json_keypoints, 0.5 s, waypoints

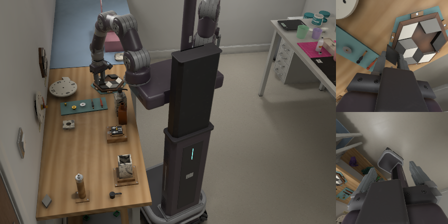R 246 -365 276, 0 0 -100, -68 -73 0, 94. L 460 243 82, -2 0 -100, 31 -95 -1, 35. Base. Camera -1233 800 1336, 65 -40 -64, -49 -87 5
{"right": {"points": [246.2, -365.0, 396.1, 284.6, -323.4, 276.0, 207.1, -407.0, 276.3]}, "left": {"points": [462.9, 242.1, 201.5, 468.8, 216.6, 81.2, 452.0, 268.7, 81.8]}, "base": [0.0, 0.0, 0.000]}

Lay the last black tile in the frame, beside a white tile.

{"right": {"points": [246.4, -365.3, 396.0, 284.7, -323.6, 275.8, 207.3, -407.2, 276.1]}, "left": {"points": [539.1, 194.8, 181.0, 543.2, 172.3, 60.9, 533.7, 218.1, 61.1]}}
